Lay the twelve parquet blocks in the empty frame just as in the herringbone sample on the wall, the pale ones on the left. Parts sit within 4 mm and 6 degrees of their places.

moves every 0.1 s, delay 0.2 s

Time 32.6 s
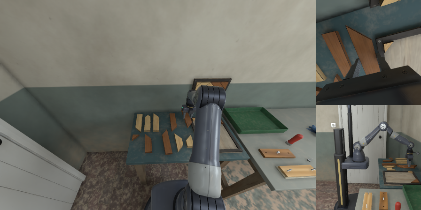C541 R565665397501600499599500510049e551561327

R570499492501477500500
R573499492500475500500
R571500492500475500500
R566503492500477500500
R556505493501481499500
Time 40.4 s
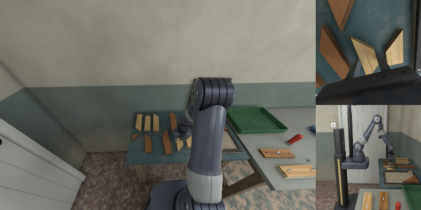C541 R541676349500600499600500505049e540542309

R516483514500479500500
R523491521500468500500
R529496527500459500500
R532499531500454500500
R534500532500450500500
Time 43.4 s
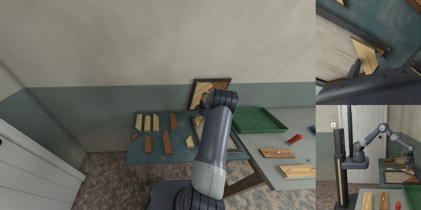C541 R587669393500600500427500568049e563564326

R499503497
R500504498
R500505499
R500505499
R500504500
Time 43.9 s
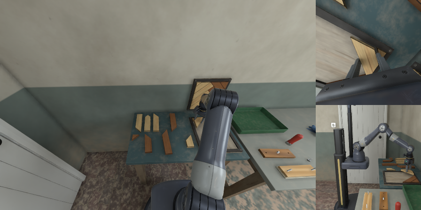C541 R586671392500600500427500568049e563564327

R499503501502500502500
R498502503504500504500
R498502503506500506500
R498501503505500505500
R499500502503500503500
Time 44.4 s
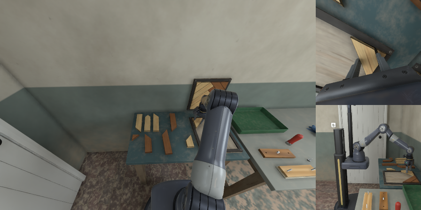C541 R586674393497600503427496568049e564565327

hold
R499499500
hold
R499499500500500500511
hold
hold
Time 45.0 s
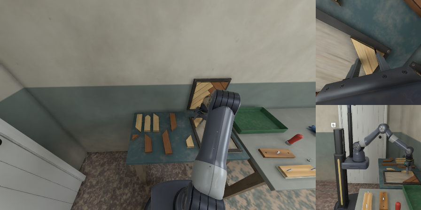C541 R586674394492599507427489568049e566565326

hold
R500496499
R500487498
R496480498500499500500
R486481498500497500500
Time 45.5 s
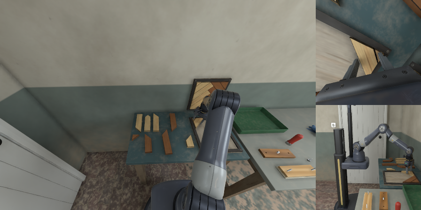C541 R585674394492599507427489568060e566565326

R473485500500495499503
R458491500499493499500
R446495500499490499500
R437498501499488499500
R432499501499488499500
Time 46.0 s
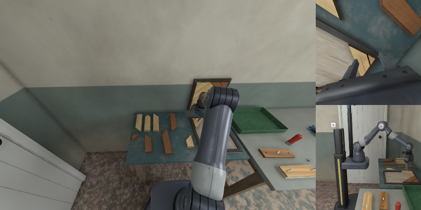C541 R574666394493600506423490563063e559559324

R432499500499488499500
R433499500499488499500
R432499500499488499500
R433499501499488499500
R432499501500487499500
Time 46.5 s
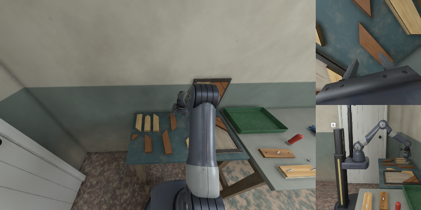C541 R538665395494600502410494544063e540557325

R431500500500487499500
R433499501500488499500
R432499501499488499500
R433499500500488499500
R434502500500488499500
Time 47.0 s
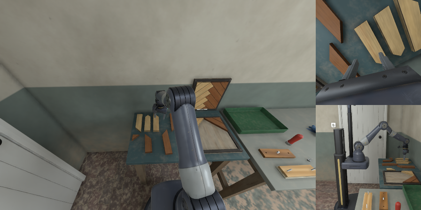C541 R501665396497600500402497521063e521561327

R440506501500489499500
R448511501500490499500
R463513500500493500500
R477513500500495501500
R490511499
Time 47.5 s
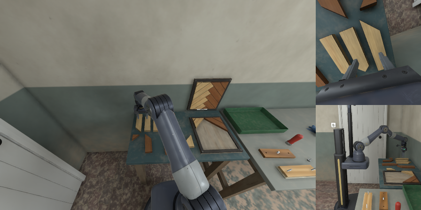C541 R467668397501600499400501500063e502574329

R497507499
R500503499
R501501500
hold
hold
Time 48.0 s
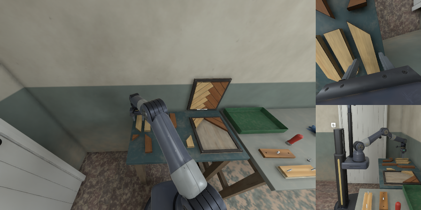C541 R460674397500600499400500495063e498580330

hold
hold
hold
R502499499
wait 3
R501503498501500500500
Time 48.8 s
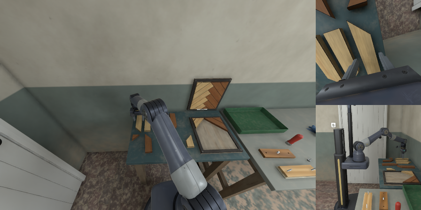C541 R460674397500600499400500496063e498580330

R501508497
R501509498
R501507499
R501503499
R501501499500500500474
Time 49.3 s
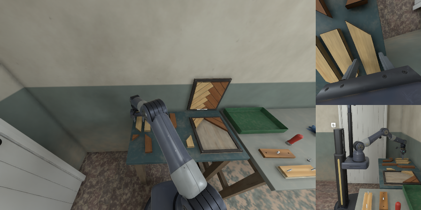C541 R460677396500600500400500495063e498580330

hold
hold
hold
hold
hold
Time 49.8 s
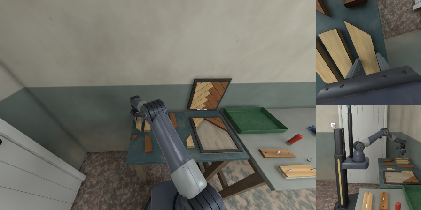C541 R460678396500600500400500495049e498581330

R501497499
R501484499
R502471499
R507468498501501500500
R516474497500503500500
R530482496500505500500
R544490495500507500500
